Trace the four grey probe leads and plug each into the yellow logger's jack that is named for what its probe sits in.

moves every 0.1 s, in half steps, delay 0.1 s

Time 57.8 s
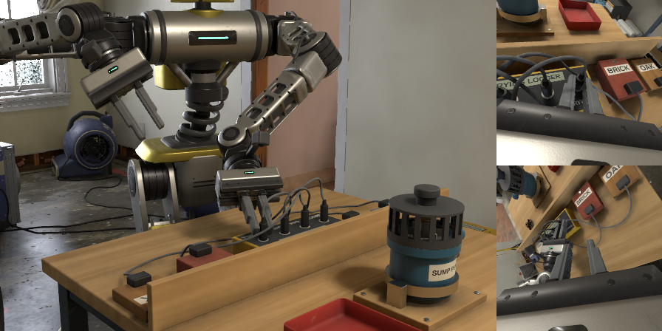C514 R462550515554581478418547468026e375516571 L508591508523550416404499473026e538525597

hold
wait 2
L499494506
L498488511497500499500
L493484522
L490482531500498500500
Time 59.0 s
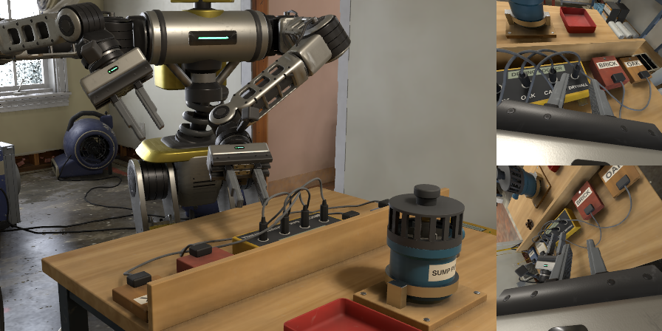C514 R462550515554581478418547468026e375516571 L502578521523549416404499473047e543512598

L483444521500500500513
L487454513
L493466507
L498482504
L500494500
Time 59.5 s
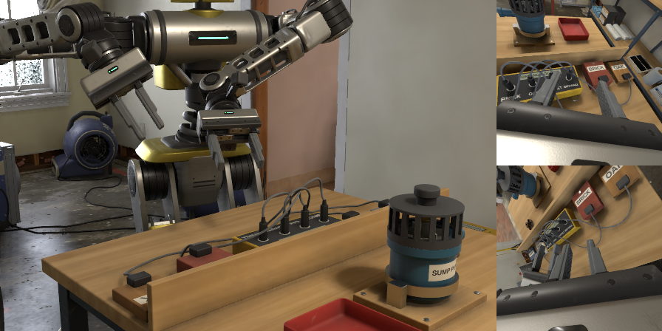C514 R462550515554581478418547468026e375516571 L498566526523549416404499473060e543505599

hold
hold
hold
hold
hold
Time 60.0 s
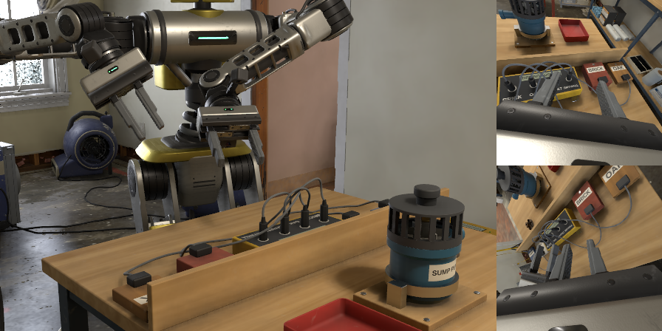C514 R462550515554581478418547468026e375516571 L499565526523549416404499473060e544504599

hold
hold
hold
hold
hold
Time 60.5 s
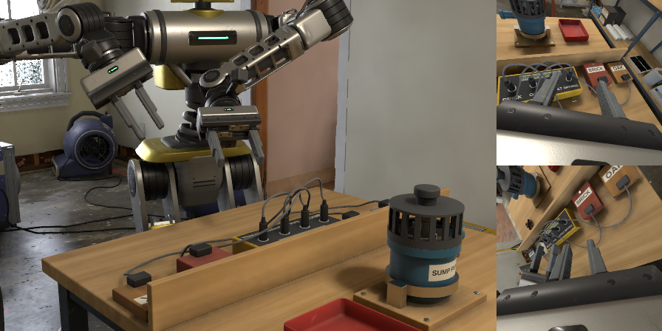C514 R462550515554581478418547468026e375516571 L498565526523549416404499473060e544505599

done
